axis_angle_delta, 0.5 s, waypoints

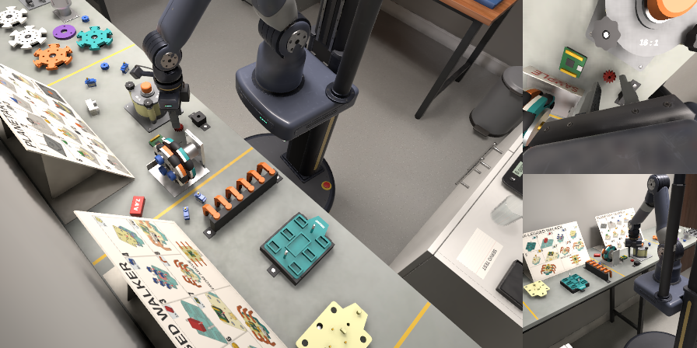R 400 -19 917, 0 0 -100, -55 -83 0, 37. Base. Camera 627 627 1669, -35 -41 -84, -81 58 6

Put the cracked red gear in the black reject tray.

position: 0.0 0.0 -3.3; rotation: 0.00 -0.05 1.00 0.5
base: 0.0 0.0 0.0
